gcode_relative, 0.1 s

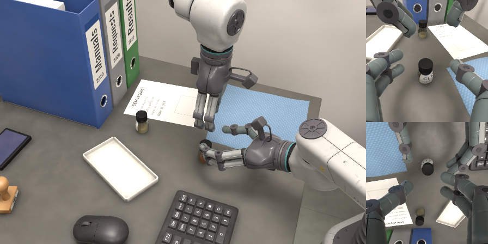R 604 -310 141, 1 0 -100, 71 70 0, 37, tips 0 -28 145, 12 26 147, -12 26 147. L 594 -287 83, 45 -83 -34, -88 -48 0, 65, tips 0 42 146, 12 -41 147, -12 -41 147. Camera 936 246 740, -31 -65 -69, -91 42 2

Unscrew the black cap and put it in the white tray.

T1 G91 G1 X0.6 Y0.0 Z-4.3 A0.0 B0.2 C0.0 S37.7
T2 G91 G1 X2.8 Y-3.4 Z-10.0 A0.0 B0.0 C0.0 S56.4
T2 M100 (thumb) 0.0 -1.1 0.0
T2 M100 (index) 0.0 1.0 0.0
T2 M100 (middle) 0.0 1.0 0.0
